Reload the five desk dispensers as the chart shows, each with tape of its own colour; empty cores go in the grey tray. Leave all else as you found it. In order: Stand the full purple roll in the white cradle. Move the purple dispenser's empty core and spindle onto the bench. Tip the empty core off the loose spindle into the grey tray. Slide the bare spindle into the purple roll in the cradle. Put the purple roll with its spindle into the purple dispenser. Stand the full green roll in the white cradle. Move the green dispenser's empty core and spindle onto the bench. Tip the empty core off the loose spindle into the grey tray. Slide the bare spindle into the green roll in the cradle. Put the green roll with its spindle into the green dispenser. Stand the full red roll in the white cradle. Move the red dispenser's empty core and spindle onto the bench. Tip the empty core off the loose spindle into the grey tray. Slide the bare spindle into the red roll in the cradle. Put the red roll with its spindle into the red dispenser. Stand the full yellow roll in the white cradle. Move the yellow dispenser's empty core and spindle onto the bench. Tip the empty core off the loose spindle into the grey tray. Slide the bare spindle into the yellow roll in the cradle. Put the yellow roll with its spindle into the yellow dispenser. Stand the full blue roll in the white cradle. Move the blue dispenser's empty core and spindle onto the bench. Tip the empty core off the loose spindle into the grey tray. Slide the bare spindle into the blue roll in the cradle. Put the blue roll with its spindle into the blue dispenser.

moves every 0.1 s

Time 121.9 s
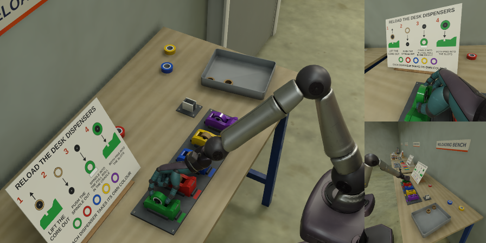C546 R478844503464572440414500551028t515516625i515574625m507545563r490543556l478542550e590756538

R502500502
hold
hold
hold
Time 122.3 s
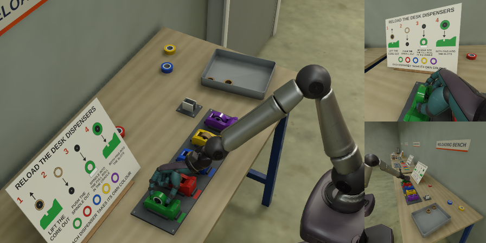C546 R478844504464572440414500551028t515516625i515574625m507545563r490543556l478542550e590756538

hold
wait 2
R501499500502500499500
R501499499505499497500
R501499499506499496500
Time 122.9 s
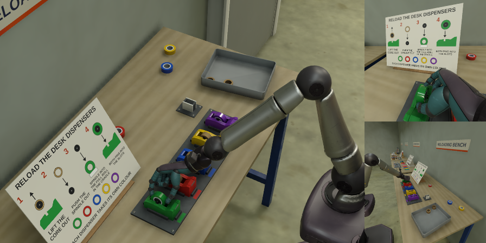C546 R479844503466574442414500551028t515516625i515574625m507545563r490543556l478542550e590755536

R501501499
R502502500503500499500
R502504501
hold
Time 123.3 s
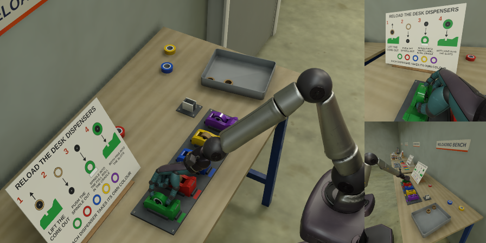C546 R479845503468577445414500550028t515516625i515574625m507545563r490543556l478542550e590754532

R501501501500500500500
R501500500
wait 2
Rt501507499i501494499
Rt499500500i500500501
R501499500t500498500i500502500
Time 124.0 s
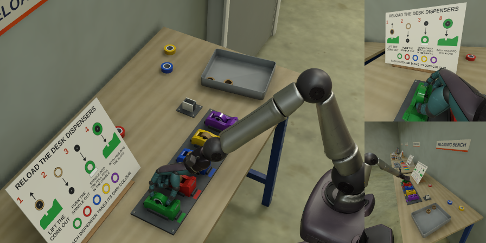C546 R479846503468577445414500550029t515515625i515574626m507545563r490543556l478542550e590754532

Rt500496500i500505500
hold
hold
Rt500497500
